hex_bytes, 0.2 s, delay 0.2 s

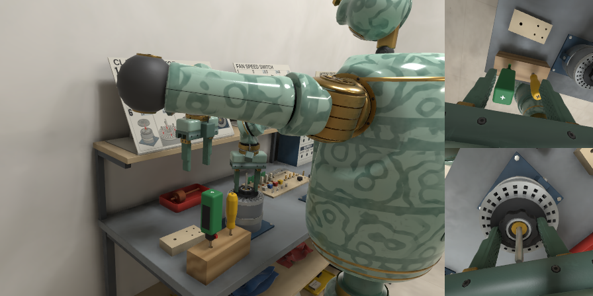R 100 405 975, 0 100 0, -99 0 -16, 54. L -53 268 795, 1 100 -1, 63 0 78, 64. Base. Camera 548, 1 27 96, 100 -5 0

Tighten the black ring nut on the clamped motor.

8008008008008008006058008008008008008006B7800800800
